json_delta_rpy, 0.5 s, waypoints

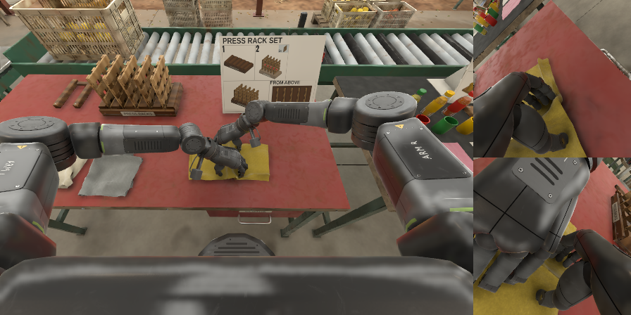R 471 34 816, 1 0 -100, -2 100 0, 55, tips 15 11 124, 21 80 125, 4 83 125, -13 79 122, -27 81 109. L 369 23 815, 0 -1 -100, -2 100 -1, 57, tips 14 -10 124, 21 -82 125, 4 -81 125, -12 -79 122, -28 -79 109. Base. Head 0 57. Camera 67 1 1415, 53 0 -85, 0 -100 0

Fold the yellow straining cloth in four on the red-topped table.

{"right": {"position": {"x": -1.2, "y": -1.2, "z": -4.9}, "rotation": {"roll": -0.3, "pitch": 0.3, "yaw": 0.0}, "grip": 0.42, "thumb": {"thumb_x": 0.5, "thumb_y": 7.5, "thumb_z": -0.2}, "index": {"index_x": 0.0, "index_y": -8.2, "index_z": 0.0}, "middle": {"middle_x": 0.0, "middle_y": -7.6, "middle_z": -0.1}, "ring": {"ring_x": 0.0, "ring_y": -9.6, "ring_z": 0.0}, "little": {"little_x": -0.1, "little_y": -7.4, "little_z": 0.0}}, "left": {"position": {"x": -0.5, "y": 1.5, "z": -4.1}, "rotation": {"roll": 0.3, "pitch": 0.2, "yaw": 0.0}, "grip": 0.43, "thumb": {"thumb_x": 0.3, "thumb_y": -7.4, "thumb_z": 0.0}, "index": {"index_x": 0.0, "index_y": 8.1, "index_z": 0.0}, "middle": {"middle_x": 0.0, "middle_y": 7.1, "middle_z": 0.0}, "ring": {"ring_x": 0.0, "ring_y": 9.6, "ring_z": 0.0}, "little": {"little_x": -0.1, "little_y": 9.7, "little_z": 0.0}}, "base": {"forward": 0.0, "left": 0.2, "turn_left": 0.0}, "head": {"pan": 0.1, "tilt": 0.0}}
